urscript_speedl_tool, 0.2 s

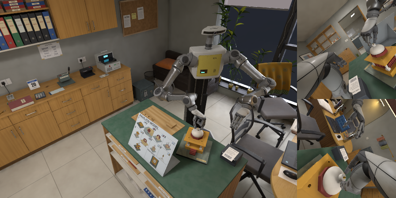R 338 973 1024, -15 93 -35, 90 -2 -44, 15, tips 15 28 134, 17 70 136, 7 49 68, -11 47 60. L 603 951 1012, -29 91 -30, 62 42 66, 104, tips 9 10 133, 25 -112 135, 6 -113 135, -11 -113 131. Base. Camera 1183, -3 56 83, 100 5 0

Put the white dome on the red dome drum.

speedl(in_tool([-0.029, -0.008, -0.073, 0.00, 0.00, 0.00]), a=5) # right
rq_move(186) # right
set_thumb([-0.008, -0.029, 0.000]) # right
set_index([0.000, 0.032, -0.003]) # right
set_middle([-0.002, -0.003, 0.029]) # right
set_ring([0.000, -0.003, 0.024]) # right
speedl(in_tool([0.000, 0.000, 0.000, 0.00, 0.00, 0.00]), a=5) # left
rq_move(0) # left
set_thumb([0.000, 0.000, 0.000]) # left
set_index([0.000, 0.000, 0.000]) # left
set_middle([0.000, 0.000, 0.000]) # left
set_ring([0.000, 0.000, 0.000]) # left
set_base([0.000, 0.000, 0.00])
